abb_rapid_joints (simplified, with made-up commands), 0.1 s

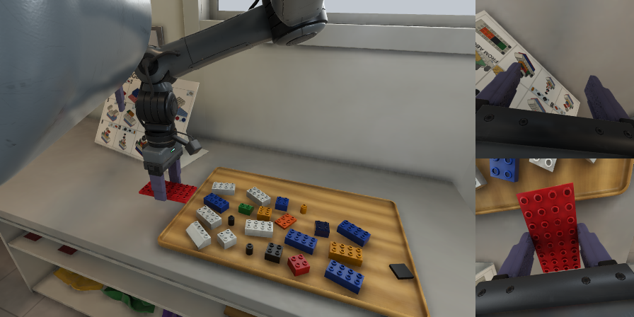R joints 77 23 -108 100 -69 -16 98, 398 -90 74, 0 0 -100, -92 38 0, 63. L joints 43 -10 -3 66 -16 -110 24, 631 113 209, 0 0 -100, 0 100 0, 94. Torso joints 683. Base. Camera -158 -197 451, 87 -10 -47, -11 -99 2
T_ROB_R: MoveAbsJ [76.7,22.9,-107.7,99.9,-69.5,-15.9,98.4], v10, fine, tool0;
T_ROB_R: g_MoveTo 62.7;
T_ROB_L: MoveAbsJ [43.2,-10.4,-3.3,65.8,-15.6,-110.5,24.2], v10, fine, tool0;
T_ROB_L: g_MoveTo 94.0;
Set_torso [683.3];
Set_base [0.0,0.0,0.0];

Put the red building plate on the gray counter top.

T_ROB_R: MoveAbsJ [75.4,14.8,-106.2,93.2,-70.8,-15.6,101.3], v400, fine, tool0;
T_ROB_R: g_MoveTo 50.0;
T_ROB_L: MoveAbsJ [43.1,-10.5,-3.2,65.9,-15.6,-110.5,24.2], v10, fine, tool0;
Set_base [-0.1,0.0,0.0];
